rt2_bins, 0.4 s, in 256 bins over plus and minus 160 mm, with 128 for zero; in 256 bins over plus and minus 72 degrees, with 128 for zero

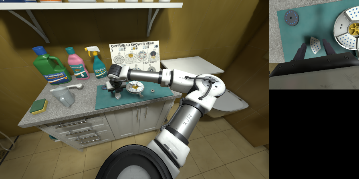R 695 117 58, 38 15 -91, 34 -94 -1, 56. Camera 252 -1 500, 72 -1 -70, -1 -100 0

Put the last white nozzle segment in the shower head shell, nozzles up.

0 128 128 125 128 128 128 124
